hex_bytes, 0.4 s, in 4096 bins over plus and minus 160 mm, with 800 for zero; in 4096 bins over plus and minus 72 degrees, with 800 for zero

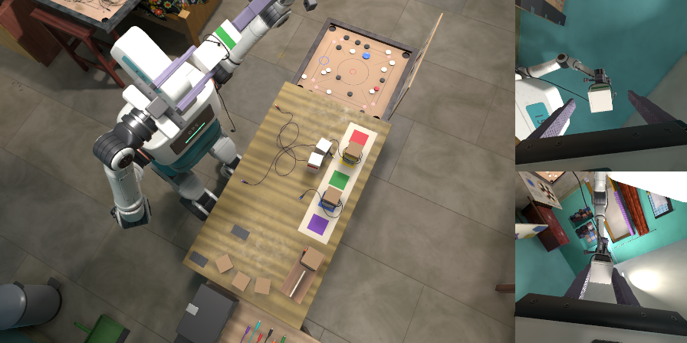R -163 618 457, 64 -1 77, -63 -57 52, 48. L -103 615 529, -64 2 -77, 43 -82 -38, 127. Base. Camera 1416, -7 95 32, 100 7 0

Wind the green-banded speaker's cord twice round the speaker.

8097F87FD84C868826B2C83B7B37FB7927B682E02A800800800
